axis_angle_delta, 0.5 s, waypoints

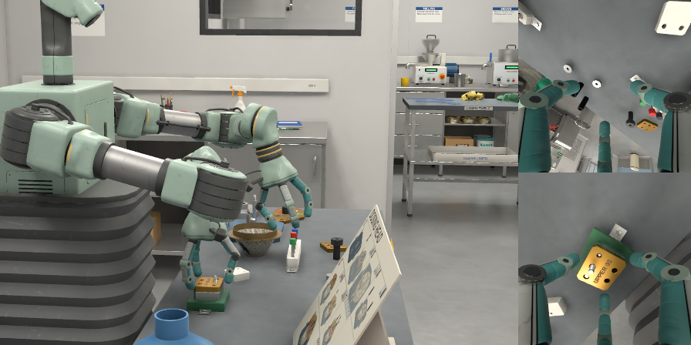R 332 2 61, 2 1 -100, -100 0 -2, 80, tips 0 -48 146, 42 24 146, -42 24 146. L 505 179 150, 33 -3 -94, -90 28 -32, 80, tips 0 49 146, 41 -24 146, -42 -24 146. Base. Camera 598 -1618 600, -9 98 -19, 100 9 0

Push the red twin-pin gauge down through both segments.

right position: 5.2 -1.5 5.0; rotation: 0.09 -0.41 0.91 32.7; gripper: 4.2; thumb: 0.0 1.9 0.0; index: -1.6 -0.9 0.0; middle: 1.6 -0.9 0.0
left position: 0.0 -0.1 0.0; rotation: -0.70 0.67 0.25 0.3; gripper: 8.1; thumb: 0.0 0.0 0.0; index: 0.0 0.0 0.0; middle: -0.1 0.0 0.0
base: -0.1 0.0 0.0
